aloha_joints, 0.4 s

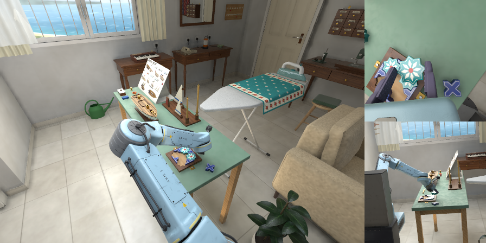R joints -16 66 -67 118 -44 -47 -68, 536 -303 78, 45 -46 -77, -71 -70 1, 58. Torso joints 517. Base. Camera 16 139 722, 70 -42 -58, -51 -86 0
[-0.283, 1.146, -1.172, 2.067, -0.763, -0.820, -1.183, 0.80, 0.517, 0.000, 0.000, 0.000]

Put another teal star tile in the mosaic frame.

[-0.453, 1.149, -1.139, 2.027, -0.854, -0.664, -1.056, 0.75, 0.519, 0.000, 0.000, 0.000]
